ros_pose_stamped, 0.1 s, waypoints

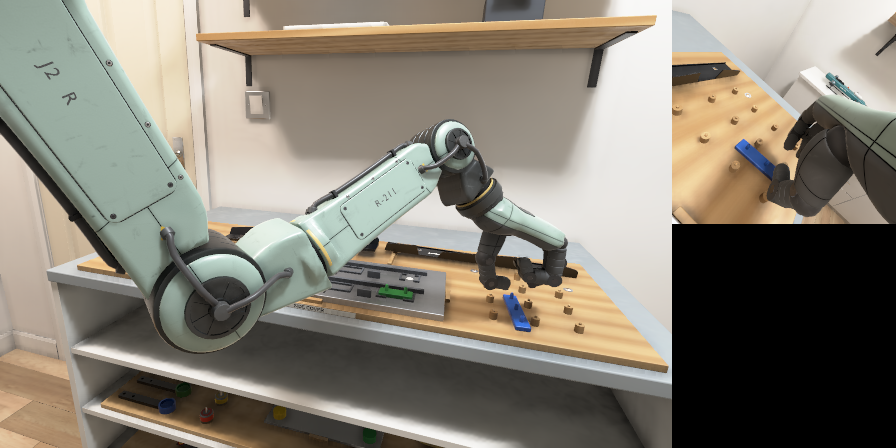R 705 -70 60, 13 -3 -99, 79 -60 12, 12, tips 22 34 129, 23 79 130, 8 53 90, -14 48 79. Base. Camera 157 -350 312, 55 79 -27, 82 -57 3
pose: {position: {x: 0.7051, y: -0.0704, z: 0.0598}, orientation: {x: 0.893, y: 0.445, z: 0.052, w: 0.042}}
gripper: {position: 0.0121}
thumb: {thumb_x: 0.0224, thumb_y: 0.0344, thumb_z: 0.1288}
index: {index_x: 0.0234, index_y: 0.0785, index_z: 0.1304}
middle: {middle_x: 0.0081, middle_y: 0.0527, middle_z: 0.0900}
ring: {ring_x: -0.0136, ring_y: 0.0483, ring_z: 0.0793}
base: {forward: 0.0000, left: 0.0000, turn_left: 0.000}

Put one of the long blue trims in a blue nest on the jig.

pose: {position: {x: 0.6944, y: -0.0752, z: 0.0458}, orientation: {x: 0.932, y: 0.356, z: 0.049, w: 0.050}}
gripper: {position: 0.0113}
thumb: {thumb_x: 0.0224, thumb_y: 0.0342, thumb_z: 0.1289}
index: {index_x: 0.0233, index_y: 0.0786, index_z: 0.1303}
middle: {middle_x: 0.0081, middle_y: 0.0527, middle_z: 0.0901}
ring: {ring_x: -0.0135, ring_y: 0.0477, ring_z: 0.0794}
base: {forward: 0.0002, left: 0.0000, turn_left: 0.000}
